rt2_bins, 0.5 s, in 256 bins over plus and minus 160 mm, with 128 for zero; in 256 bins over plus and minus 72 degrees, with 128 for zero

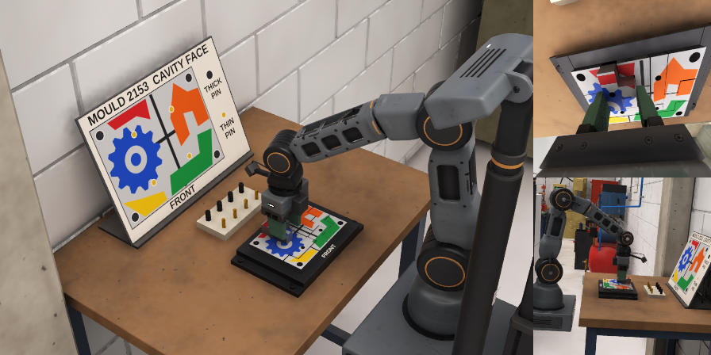R 393 89 67, 0 1 -100, 0 -100 -1, 43. Base. Camera -335 1098 1165, 48 -63 -62, -80 -60 -2

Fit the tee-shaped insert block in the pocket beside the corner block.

0 128 127 119 128 128 128 168 128 128 128
